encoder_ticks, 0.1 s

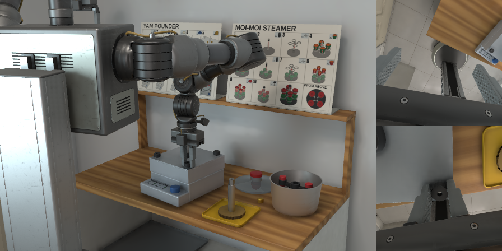R joints 89 27 -119 118 -64 -14 9, 419 -198 142, 1 0 -100, -19 -98 0, 24. L joints 143 17 -139 72 -84 55 126, 561 296 589, 0 0 -100, 0 -100 0, 110. Torso joints 927. Camera -965 -808 703, 88 39 -27, 39 -92 -3
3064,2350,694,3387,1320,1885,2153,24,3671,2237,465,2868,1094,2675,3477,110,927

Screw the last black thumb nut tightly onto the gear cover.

3044,2357,724,3393,1293,1880,2493,0,3674,2241,468,2875,1093,2672,3480,110,927
